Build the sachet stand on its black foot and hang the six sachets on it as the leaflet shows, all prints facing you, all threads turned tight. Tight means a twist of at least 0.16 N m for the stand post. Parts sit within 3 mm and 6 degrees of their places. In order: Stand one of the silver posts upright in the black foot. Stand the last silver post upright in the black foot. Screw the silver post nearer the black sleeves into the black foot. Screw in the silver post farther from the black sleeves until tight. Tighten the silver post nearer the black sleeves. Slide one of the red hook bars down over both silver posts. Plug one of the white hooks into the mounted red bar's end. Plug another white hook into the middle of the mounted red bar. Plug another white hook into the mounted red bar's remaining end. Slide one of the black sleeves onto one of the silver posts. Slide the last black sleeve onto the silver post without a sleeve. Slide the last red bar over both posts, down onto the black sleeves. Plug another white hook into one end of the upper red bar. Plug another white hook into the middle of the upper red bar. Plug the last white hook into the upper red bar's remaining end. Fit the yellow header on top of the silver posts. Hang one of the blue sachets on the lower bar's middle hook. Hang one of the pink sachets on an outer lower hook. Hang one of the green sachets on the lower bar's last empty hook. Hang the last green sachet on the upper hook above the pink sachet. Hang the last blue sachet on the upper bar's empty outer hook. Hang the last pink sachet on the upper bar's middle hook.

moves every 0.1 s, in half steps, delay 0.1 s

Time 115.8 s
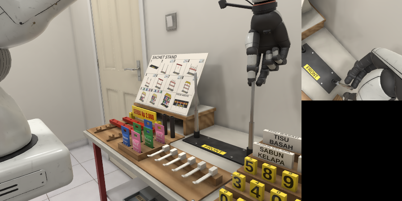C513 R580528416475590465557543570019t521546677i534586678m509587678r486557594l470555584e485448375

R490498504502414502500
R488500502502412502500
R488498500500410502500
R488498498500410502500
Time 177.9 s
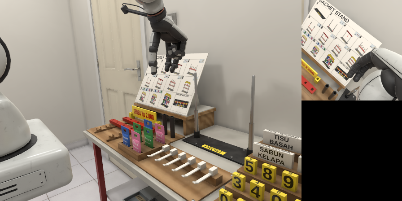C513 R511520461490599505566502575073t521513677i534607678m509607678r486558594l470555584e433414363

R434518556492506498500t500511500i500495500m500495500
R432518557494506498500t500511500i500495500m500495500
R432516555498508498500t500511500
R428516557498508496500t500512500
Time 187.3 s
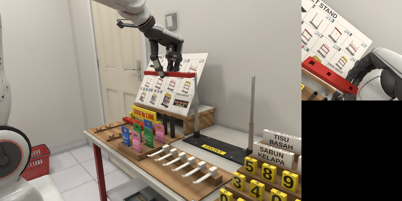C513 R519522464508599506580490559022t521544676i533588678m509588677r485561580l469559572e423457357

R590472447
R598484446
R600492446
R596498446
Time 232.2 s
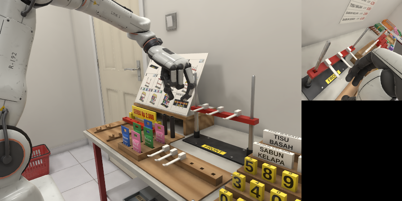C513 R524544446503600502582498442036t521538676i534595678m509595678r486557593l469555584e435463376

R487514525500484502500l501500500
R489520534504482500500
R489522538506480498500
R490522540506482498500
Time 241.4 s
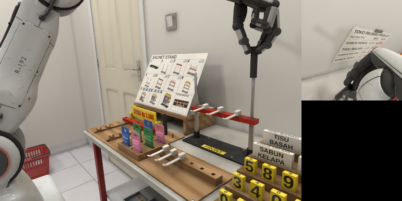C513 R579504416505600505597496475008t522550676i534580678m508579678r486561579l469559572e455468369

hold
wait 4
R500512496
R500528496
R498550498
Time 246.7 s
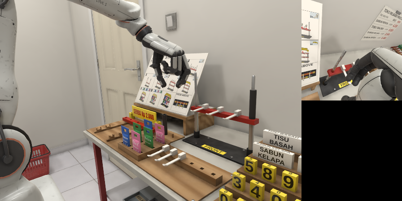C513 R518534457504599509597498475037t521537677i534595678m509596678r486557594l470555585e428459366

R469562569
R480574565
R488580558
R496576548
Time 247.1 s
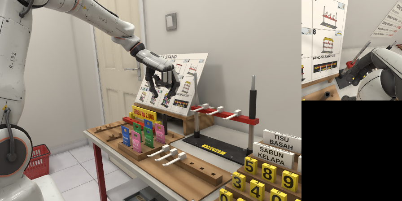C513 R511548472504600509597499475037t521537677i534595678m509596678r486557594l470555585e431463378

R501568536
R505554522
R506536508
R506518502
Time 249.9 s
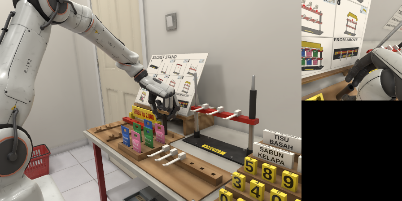C513 R513573480503599510597499475029t521541677i534592678m509591678r486557594l470555585e436470391

Rt500504500i500495500m500494500
Rt500504500i500494500m500494500
Rt500504500i500494500m500494500
R500498498t500504500i500494500m500494500
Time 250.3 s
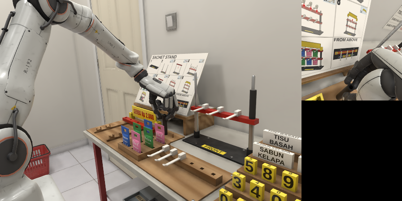C513 R513573480503599510597499475017t522546677i534585678m509584678r486557594l470555585e436470391

Rt500504500i500494500m500494500
Rt500503499i499498499m500498499
Rt501510497i498496498m500497497r500500497l500501497
Rt502516495i498493497m500495496r500500496l501500496
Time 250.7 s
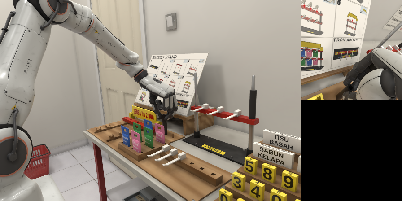C513 R513573480503599510597499475011t521548677i534581678m509580678r486557594l470555585e437470391

Rt502517495i498491497m500493497r500500496l501501496
Rm500492497r500500496l501501496
R500494498r500500496l501501496
R500484496i498491497r500501496l500501497
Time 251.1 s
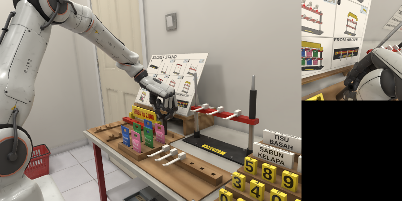C513 R513573480503599510597499475009t521550676i534581678m509580678r486557588l470557579e437470391

R500470494t502516495r500501496l500501497
R502444490
R503420486r499501496l500501497
R505400482
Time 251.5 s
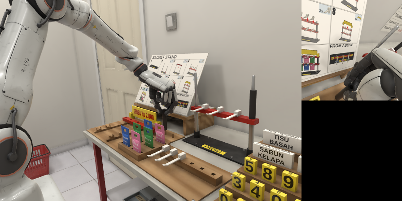C513 R513564479504599510597499475008t521550676i534580678m509580678r486558584l470558575e436468388

R505394478
R507392478t503516495r500502498l500501498
R509390478
R517390477
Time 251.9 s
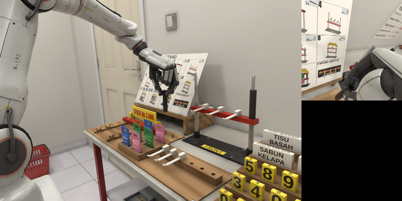C513 R514542475504599510597499475008t521550676i534580678m509580678r486559580l469559573e433464381

R525392477r499502499
R533394477
R539398477
R545404476
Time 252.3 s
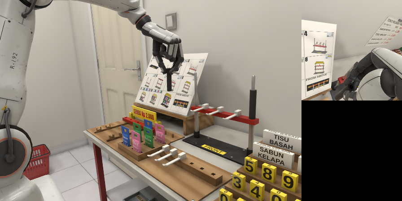C513 R520519470503599510597499475008t521550676i534581678m509580678r485561579l469559572e433463378

R551408476
R561428478
R569452479
R571478483
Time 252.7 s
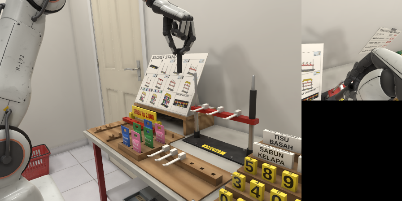C513 R532501466503599510597500475008t521550676i534581678m509580678r485561579l469559572e439465381

R564496490
R544508496
R526508497
R510502498
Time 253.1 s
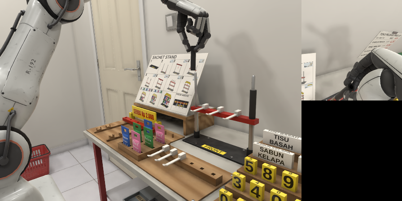C513 R544501464502600509597500475008t521551676i534581678m509580678r485561579l469559572e447470385

hold
hold
Rt504516495
R500498498500500498500
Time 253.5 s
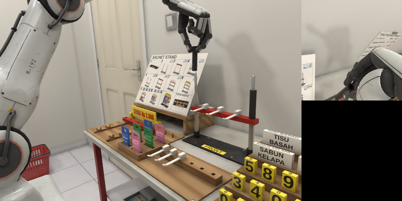C513 R545501464503599510597499475008t521550676i534581678m509580678r485561579l469559572e447470385

R498502500496500496500
R498504502494500496500
R498510502494500496500
R498512500
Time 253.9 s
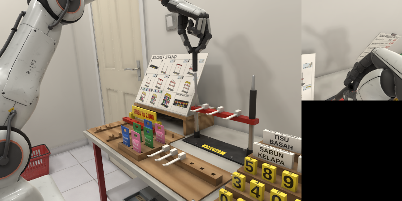C513 R545502465505600507597496475008t522550676i534581678m509579678r485561579l469559572e447471386

R498510498498500498500
R500506496
hold
R500500496
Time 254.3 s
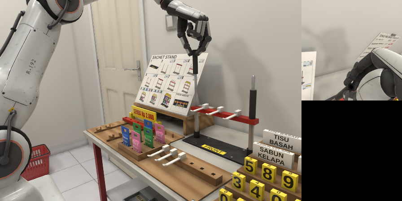C513 R545504465507600505597495475008t522550676i534581678m509579678r485561579l469559572e446470386

hold
hold
R498512498
R498530498
R500552498
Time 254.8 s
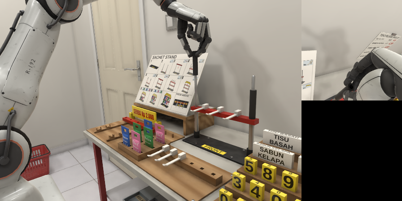C513 R545507465506600505597495475008t522550676i534581678m509579678r485561579l469559572e446470386

R500564496
R498574496502500500500
R498576496
R498574498
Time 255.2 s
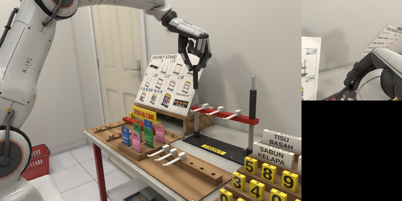C513 R545522465506600506597495475008t522550676i534581678m509579678r485561579l469559572e444468384

R498566498
R498554496
R498538496
R500522498
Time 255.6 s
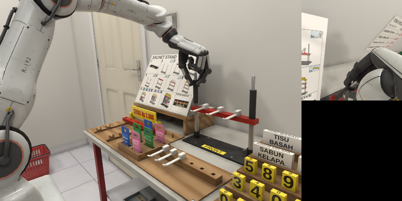C513 R545535465506600506597495475008t522550676i534581678m509579678r485561579l469559572e444468383

R500512498
hold
R498500498
hold
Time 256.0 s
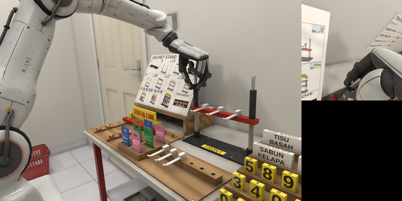C513 R545538465506600506597495475008t522551676i534581678m509579678r485561579l469559572e444468383

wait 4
R498498498
hold
hold
Rt502508498i499495498m499496498
Rt500499500i500499500m500499500
Ri500501500m500501500
Rt500498500i500501500m500502500
Rt500498500i500502500m500502500
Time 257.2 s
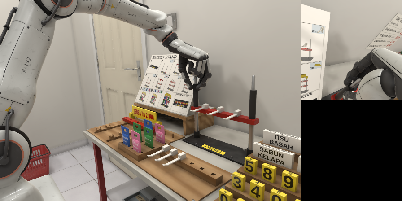C513 R545538465506600506597495475011t521549676i534582679m509581678r485561579l469559572e444468383

Rt500497500i500502500m500503500
Rt500492500i500510499m500511499r500498505l501498505
Rt500489500i499512499m500516499l500498504
Rt500493500m500511500r500497509l501497508
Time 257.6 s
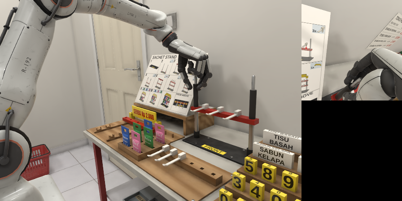C513 R544538465506600506597495475020t521545676i534586678m509586678r485560581l469559573e444468383

Rt500497500i500504500m500503500r500499506l500499505
Rm500499500r500501505l501500504
Rr500500503l501500502
R500488496r500500503l501500502
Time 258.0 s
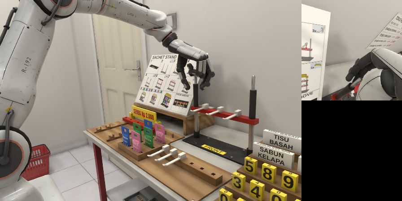C513 R544538465506600506597495475037t521538676i534596678m509596677r486558590l469556581e444468383

R500472496l500500502
R496448498r500499502l500500502
R492426496
R476420495498498500500l501499501
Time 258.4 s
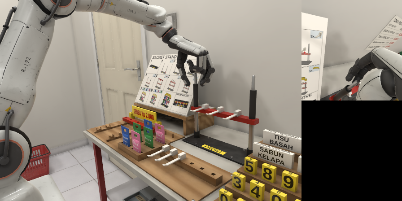C513 R544533465506600506597495475037t521538676i534596678m509596677r486558593l469556583e443468383

R452430494498494502500
R426458493496486502500
R406484494494478504500
R398506498492472504500
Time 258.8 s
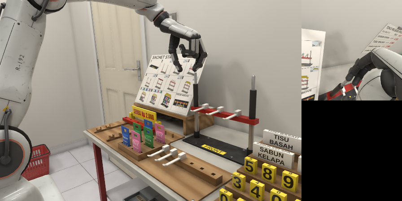C513 R535519464506600505598495480037t521538676i534596678m509596677r486557594l470555584e438464378

R402522504492472504500
R409536517496470500500
R425550535500472494500
R434562549502474490500
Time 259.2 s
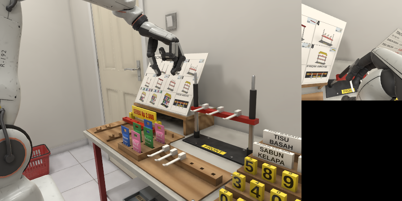C513 R514523466505600501600495501037t521538676i534596678m509596677r486557594l470555584e428460369

R442570556504476488500
R444572560508474488500
R446572560507474486500
R446572560507474486500
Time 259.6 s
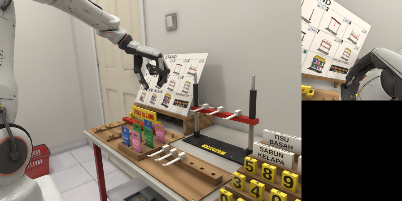C513 R501538478514599504597486521037t521538676i534596678m509596677r486557594l470555584e425459369

R444574562507474486500
R444574562507474486500
R446574560507474486500
R448574560507474486500
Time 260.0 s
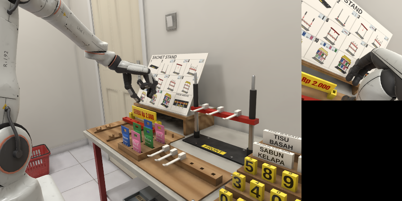C513 R490553492523597511589474538037t521538676i534596678m509596677r486557594l470555584e424461375

R450574556508476488500
R460572548508480490500
R475568535506486492500
R491556522504492496500
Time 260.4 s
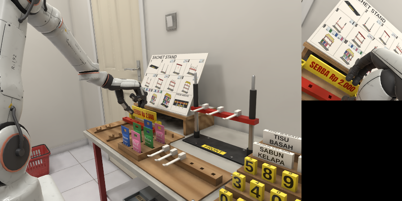C513 R479569505530593519578464552037t521538676i534596678m509596677r486557594l470555584e423465386

R500540510
R504520502
R504506498
hold
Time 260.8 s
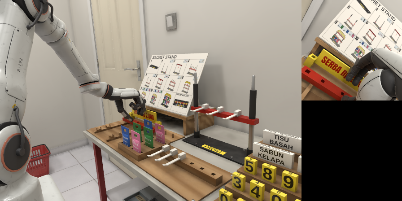C513 R478579509531593521575462554037t521538676i534596678m509596677r486557594l470555584e424468392

hold
hold
hold
R502508500
R504518502502498500500
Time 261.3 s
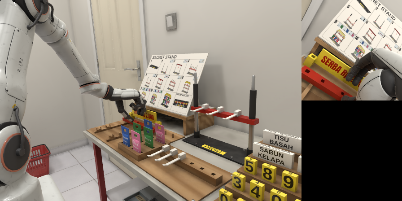C513 R478579509531593522575462554037t521538676i534596678m509596677r486557594l470555584e424468392

R504532502
R504538502
R504532502
R502520500
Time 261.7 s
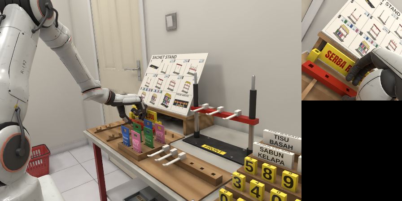C513 R479586510531592522575462554037t521538676i534596678m509596677r486557594l470555584e425471396

R500506498
hold
Rt500498501
hold
Rt500500501i500498501m500498501
Rt500504500i500496500m500496500
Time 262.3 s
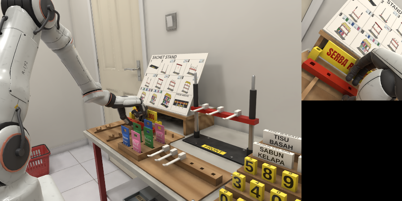C513 R480587510531592523575462554036t521539676i534596678m509596677r486557594l470555584e425472398

R500504498i500495500m500495500
Rt500505500i500494500m500495500
Ri500495500m501500500
Rt501503499i499498499m500498499
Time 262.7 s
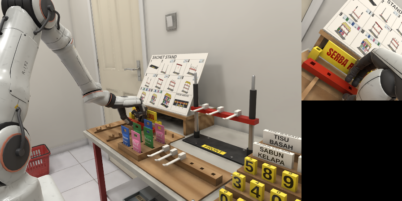C513 R480588510531592523575462554027t521543676i534591678m509591678r486557594l470555584e425472398

Rt502514496i499494498m500494497r500500496l500501497
Rt502523492i498489496m499489495l501501496
Rt503525492i498487496m499488495r500500496
Ri498486496m499487496r500500496l501501496
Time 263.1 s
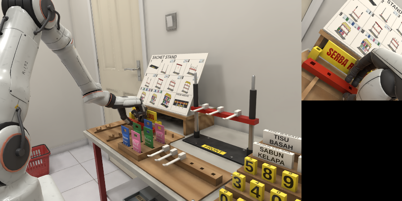C513 R480588510531592523575462554024t521545676i534591678m509591677r486557591l470556582e425472398

R500498498r500500496
R500488496r500501496l501501497
R500476496t503525492i498487496r500501496l500501497
R500448494
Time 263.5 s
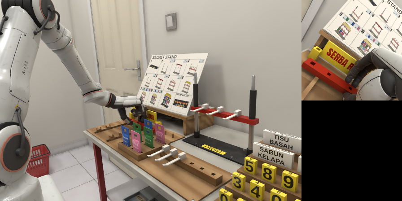C513 R480587510531592522575462554024t521545676i534590678m509589678r486557586l470557577e425472397

R498422490r500501496l500501497
R497404484
R501398480r500501497l500501498
R515400469
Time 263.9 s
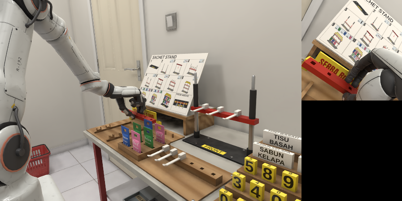C513 R479573508531592523575462554024t521545676i533590678m509589678r486559581l469559574e424466388

R530410459r499502499
R546424446
R556432438
R564434434
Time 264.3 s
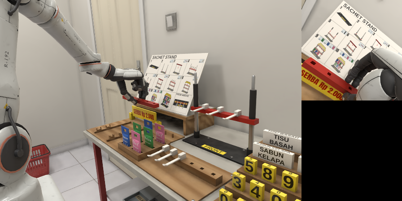C513 R485554500531592523575462554024t521545676i533590678m509589678r486560580l469559573e423460373

R566434434
R562436434
R564434434
R562436434
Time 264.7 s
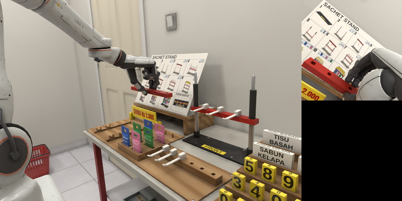C513 R499541486531592523575462554024t521545676i533590678m509589678r486560580l469559573e421457359

R564436434498502500500
R564436434
R564436434
R564440436
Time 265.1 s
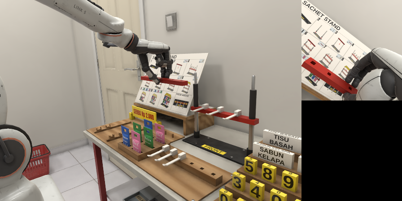C513 R512527472530593522575463554024t521545676i533590678m509589678r486560580l469559573e418457350

R566448440
R576460441t502525491r500501499
R582476445
R588490449
